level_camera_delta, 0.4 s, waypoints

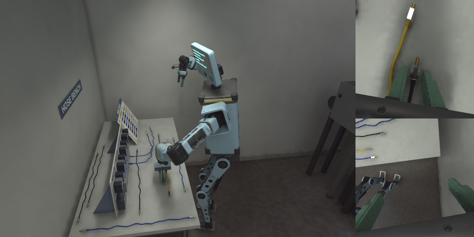R 27 657 1831, -15 99 -4, -24 0 97, 110. L -88 1069 1057, 7 86 -50, -99 0 -14, 25. Base. Camera 1085, 0 49 87, 100 -1 0

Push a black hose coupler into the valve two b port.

R500500500 L500500500500500500475
